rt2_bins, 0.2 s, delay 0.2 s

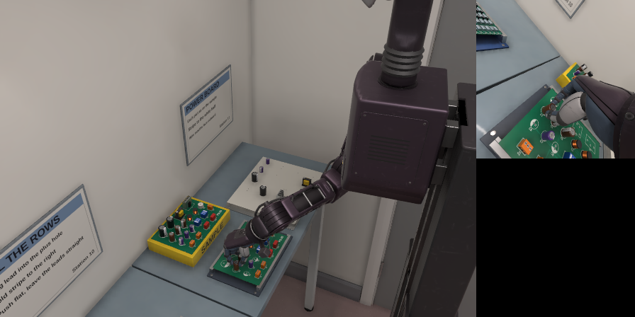R 368 19 850, 2 0 -100, 100 7 2, 4, tips 13 27 104, 13 51 106, 6 38 53, -8 36 47, -18 35 43. Base. Camera 63 790 1792, 28 -76 -59, -94 -33 -3

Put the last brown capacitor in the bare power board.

0 127 129 128 128 128 128 255 128 128 128 128 128 128 128 128 128 128 128 128 128 128 128 128 128 128
